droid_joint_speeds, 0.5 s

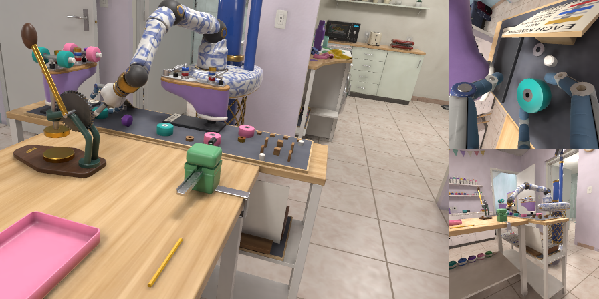R joints 13 71 15 64 -68 77 -44, 592 -240 826, -20 -76 -62, 16 60 -79, 79, tips 0 -48 147, 41 23 146, -41 24 147. Torso joints 542. Base. Camera 1678 587 1246, -88 -26 -39, -32 94 10

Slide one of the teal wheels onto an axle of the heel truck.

[0.00, 0.01, 0.00, 0.00, 0.00, -0.01, 0.00, 0.52, 0.000, 0.018, 0.000, -0.015, -0.008, 0.000, 0.015, -0.009, 0.000, 0.000, 0.000, 0.000, 0.000]
